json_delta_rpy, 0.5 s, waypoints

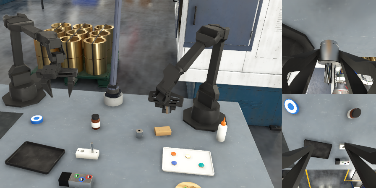R 328 -123 201, 11 6 -99, -19 98 3, 66. L 115 290 74, -63 8 -77, -13 -99 0, 39. Camera 1200 336 724, -87 -14 -48, -17 98 3

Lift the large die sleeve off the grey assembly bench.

{"right": {"position": {"x": -4.8, "y": -14.2, "z": -4.4}, "rotation": {"roll": 3.1, "pitch": -13.8, "yaw": 19.2}}, "left": {"position": {"x": 53.5, "y": -95.1, "z": 62.3}, "rotation": {"roll": 0.0, "pitch": 0.2, "yaw": 21.7}, "grip": 0.44}}
